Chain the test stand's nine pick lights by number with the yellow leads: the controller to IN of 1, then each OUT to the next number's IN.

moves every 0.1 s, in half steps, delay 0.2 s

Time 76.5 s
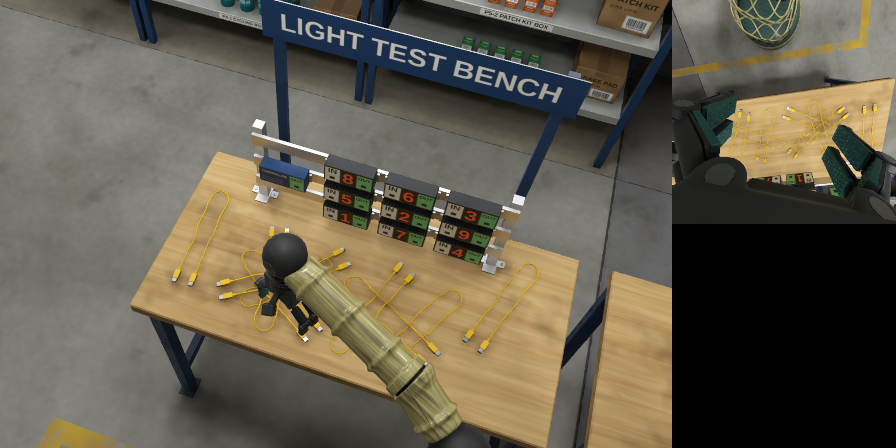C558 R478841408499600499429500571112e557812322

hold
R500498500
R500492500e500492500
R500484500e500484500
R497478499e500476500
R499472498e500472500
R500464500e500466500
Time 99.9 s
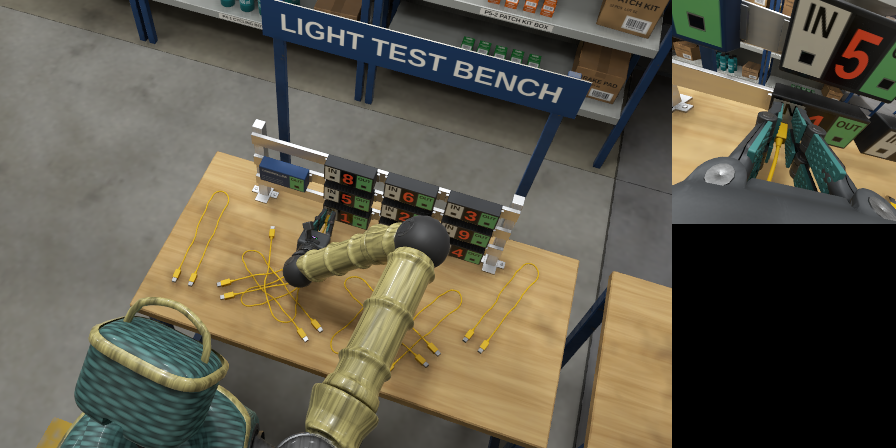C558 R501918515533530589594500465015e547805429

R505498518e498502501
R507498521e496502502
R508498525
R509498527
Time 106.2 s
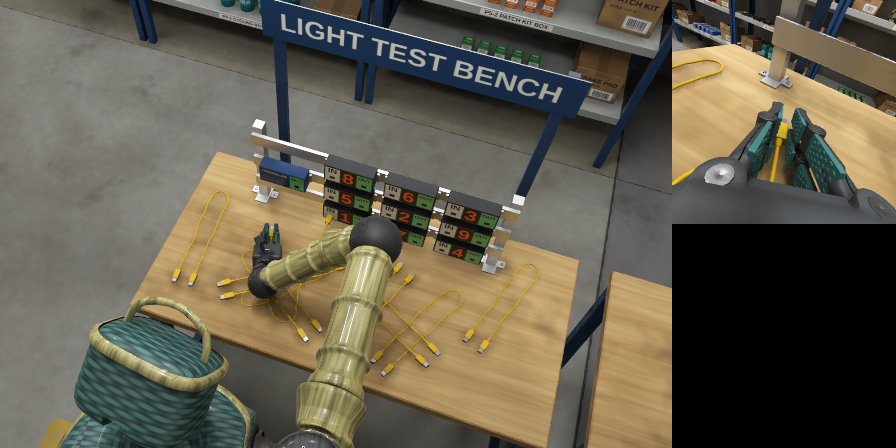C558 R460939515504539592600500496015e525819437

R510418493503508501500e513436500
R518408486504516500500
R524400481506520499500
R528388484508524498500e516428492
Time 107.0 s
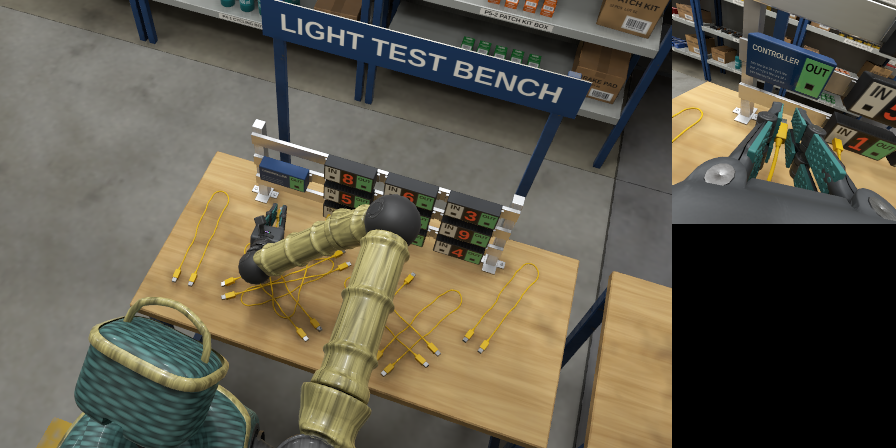C558 R468900509526533591596500473015e533793435

R524478537
R515492533
R507498521
R505500513
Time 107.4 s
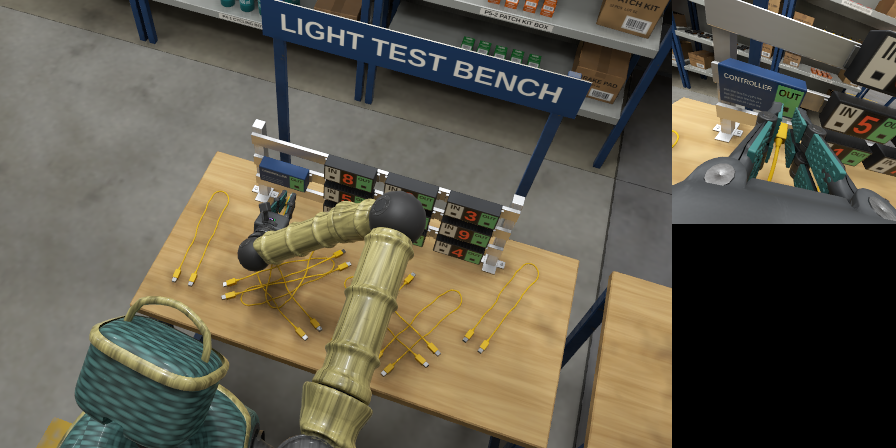C558 R474895516533530590594500466015e534791434

R502500508
R502500504
hold
hold
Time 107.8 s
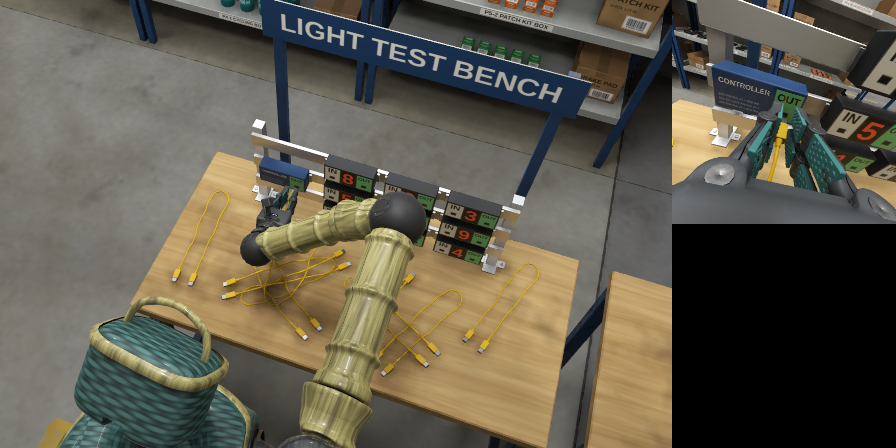C558 R475895518532530590594500466015e534791434

hold
R499500503
R502498508498500501500
R505498509
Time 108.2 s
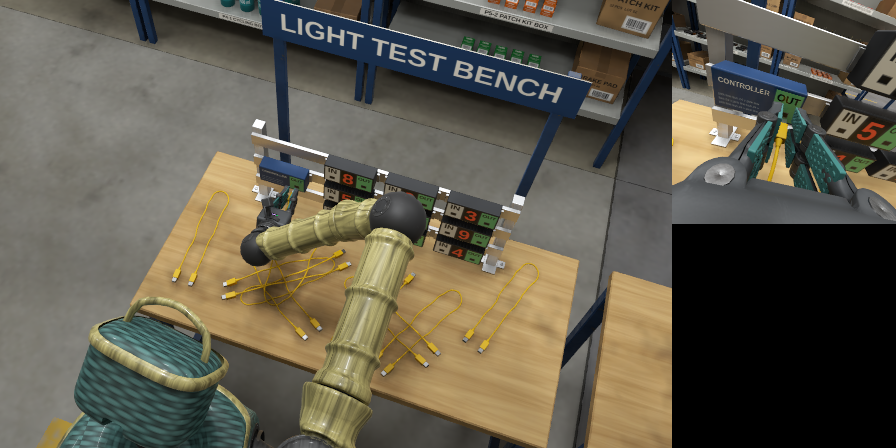C558 R475895518532530590594500466015e534791434

R505498509498498501500
R502500508
R503500510
R503500510
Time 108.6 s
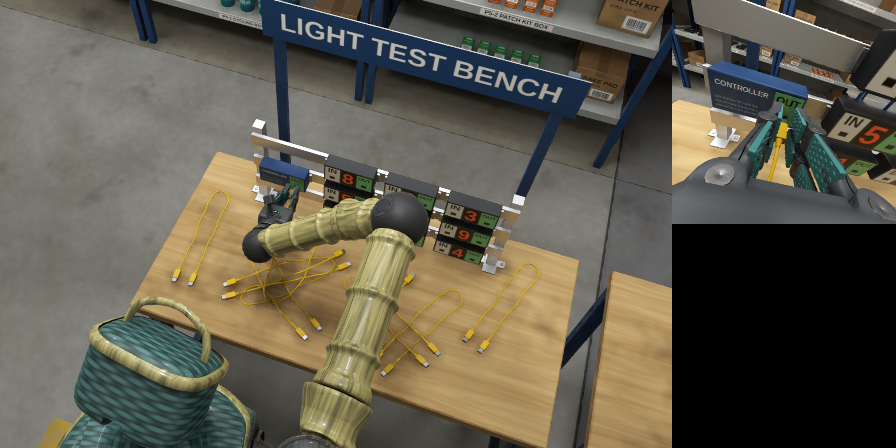C558 R476895520531531590594500467015e535791434

R503498510
R503498510
R504498512
R505498513
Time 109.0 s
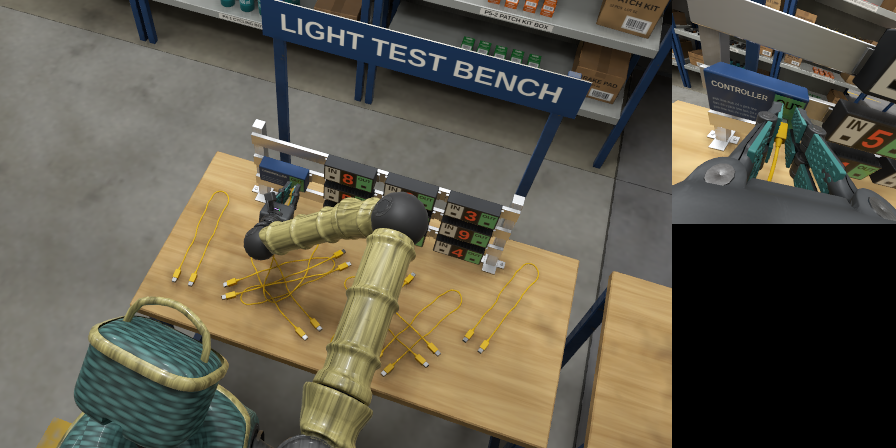C558 R476895522531532589594500467015e535791434

R505498513
R506498517e492494502
R507500519e492496502
R508500520e496502502
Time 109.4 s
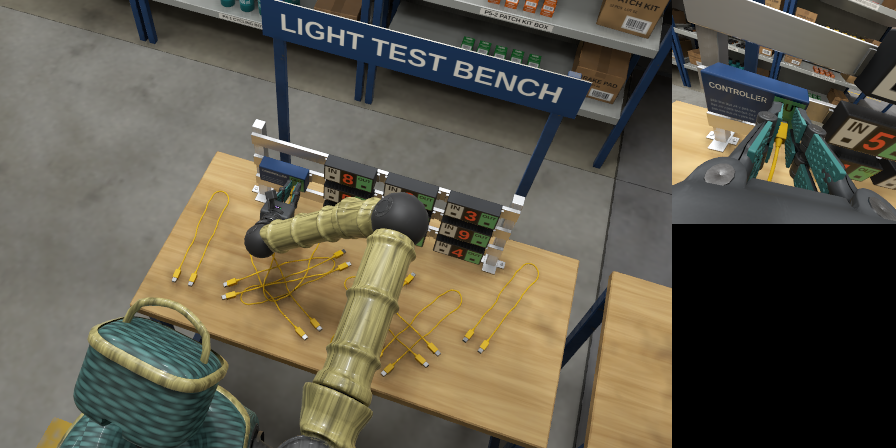C558 R477895523531533589594500467015e534790434

R508500520e503508501
R509500522e503508501
R510500528e496506502
R509500527
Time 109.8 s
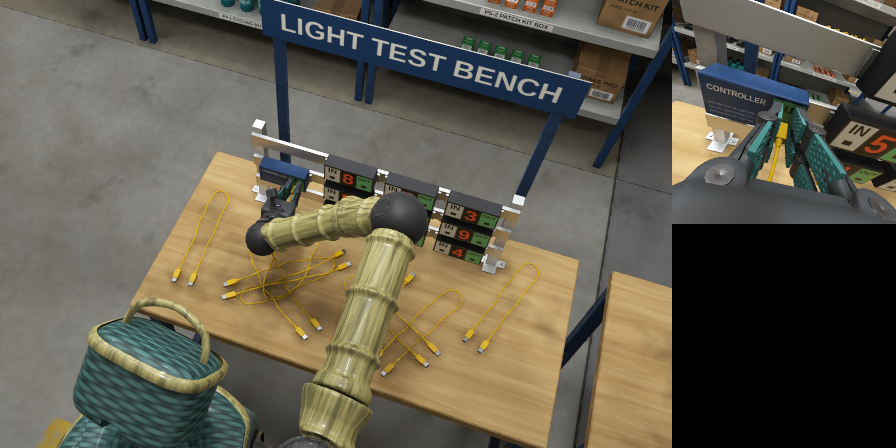C558 R477895524531533589594500467015e535790434

R507500523
R506500517
R505500513
R504500507
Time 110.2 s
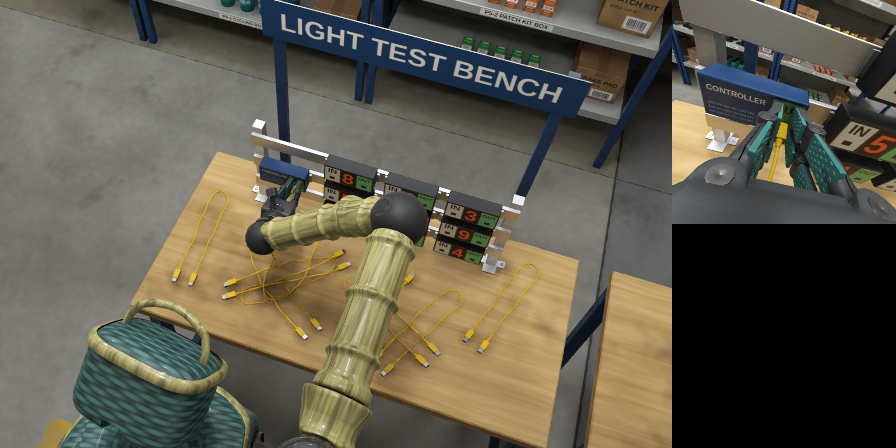C558 R477895524531534589594500467015e534790434

R502500504
R501500502
hold
hold
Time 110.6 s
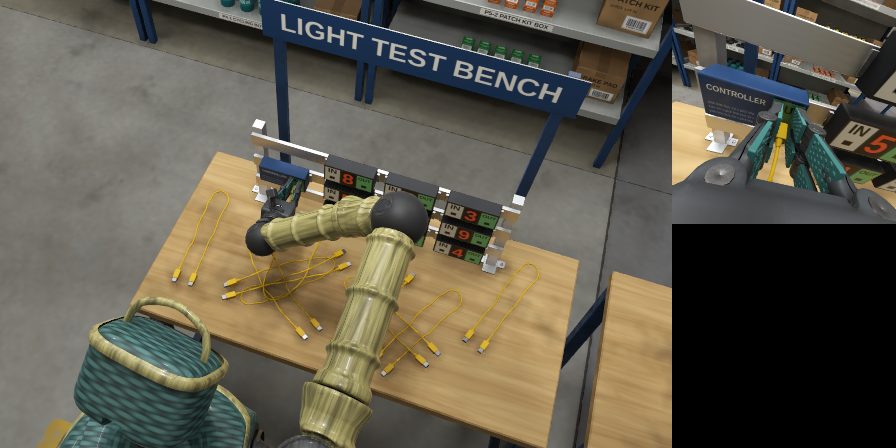C558 R477895524531532589594500467015e534790434

hold
hold
R501500502502500499521
hold
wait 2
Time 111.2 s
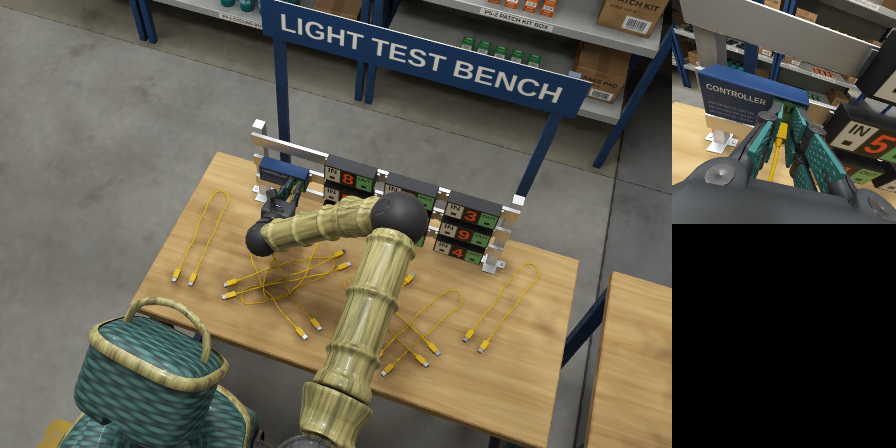C558 R477895524531532589594500467020e534790434

hold
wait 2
R499500498
R494496488
R489492470
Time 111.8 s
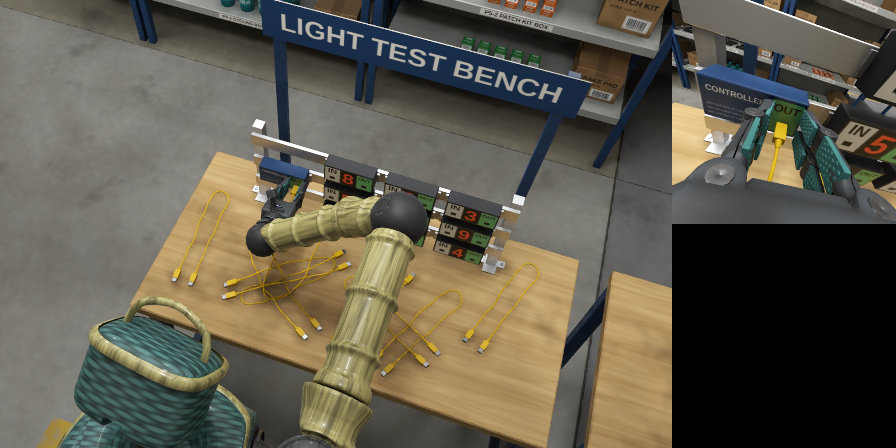C558 R477895524531531590594500467036e534791434

R483488450
R483484432500504500500
R500486417500516500500e499488498
R530494406500532500500
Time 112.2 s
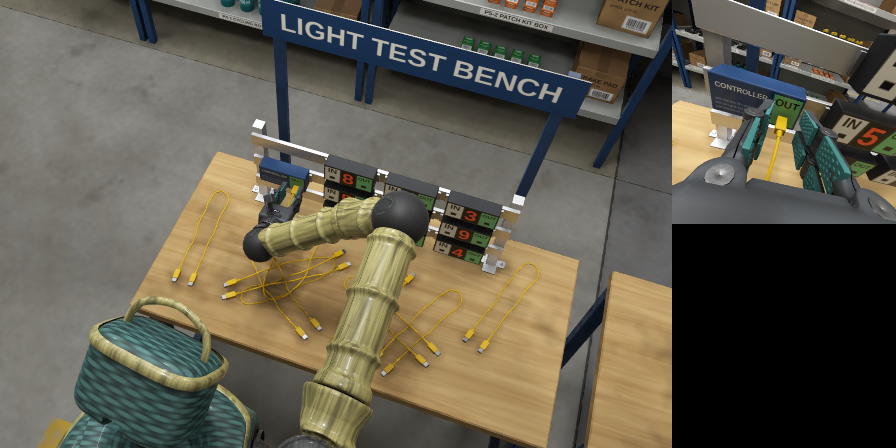C558 R474893516532531590594500467036e535788433

R556514408500544500500
R574542421500550500500
R580568441500550500500
R577584462499546498500
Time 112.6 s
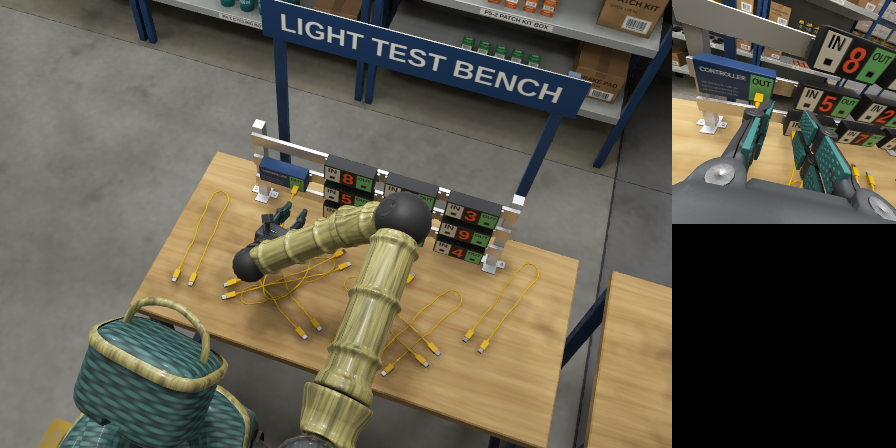C558 R482894496552532579583501445036e538794433

R569592478499540498500
R561592491500532500500e500576500
R554584499500526500500
R544572502500522500500
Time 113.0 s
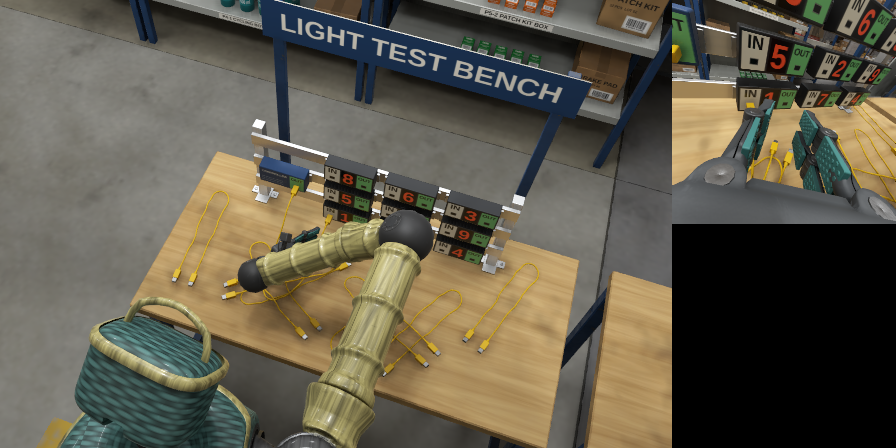C558 R498912489575532559562500421036e539812433

R532558501500516500500
R523542501500512500500
R516528501498508501500
R512518501498504501500
